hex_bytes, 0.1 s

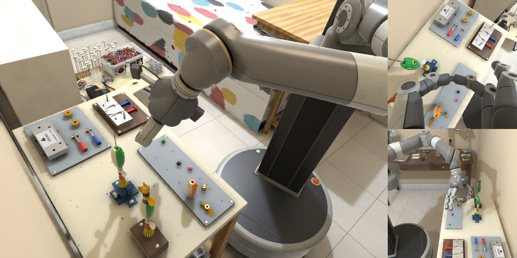R -69 464 450, -45 87 18, 31 -4 95, 4, tips 0 -16 158, 30 97 175, 0 12 160, -30 98 175. Base. Camera 623, 6 71 70, 100 -9 0

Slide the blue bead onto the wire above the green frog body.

89575E73D8127FF7DBFFF800800800800800800800800800800800800800800800
